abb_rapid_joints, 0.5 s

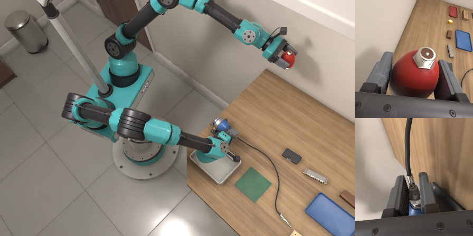R joints -4 58 78 67 42 -32, 732 -10 62, 28 85 -45, -17 -42 -89, 18. L joints -3 39 73 21 1 136, 870 279 328, 92 -18 -35, -20 -98 -1, 60. Camera 952 -580 1396, -33 36 -87, 89 42 -16
T_ROB_R: MoveAbsJ [-3.9,58.2,77.9,67.1,42.2,-31.6], vmax, fine, tool0;
T_ROB_R: g_MoveTo 18.2;
T_ROB_L: MoveAbsJ [-2.7,39.2,73.2,21.5,1.0,136.5], vmax, fine, tool0;
T_ROB_L: g_MoveTo 60.3;

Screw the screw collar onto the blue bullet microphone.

T_ROB_R: MoveAbsJ [-10.6,56.3,78.8,35.9,33.7,0.0], vmax, fine, tool0;
T_ROB_R: g_MoveTo 0.1;
T_ROB_L: MoveAbsJ [-2.7,39.1,73.2,21.6,0.9,136.4], vmax, fine, tool0;
T_ROB_L: g_MoveTo 50.3;
